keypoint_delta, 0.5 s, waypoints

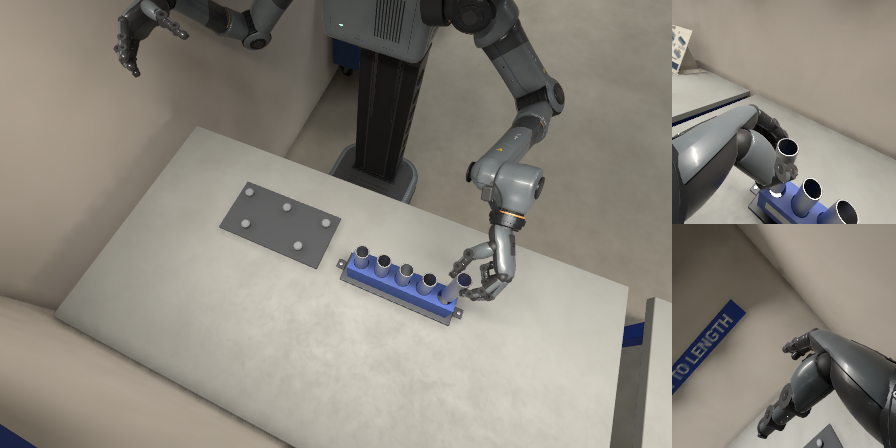R -368 490 615, 52 14 -84, -85 5 -52, 96, tips 17 -13 122, 29 106 123, 6 107 125, -18 107 121. L 239 714 197, -67 68 -31, -41 1 91, 25, tips 16 -25 124, 25 -65 125, 6 -67 125, -14 -43 56. Base. Camera 906, -2 91 42, 100 2 0

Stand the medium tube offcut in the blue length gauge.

R500500500t500500500 L497510500506500486494501513t502481495i499509498m500509497r500500500 B500500500
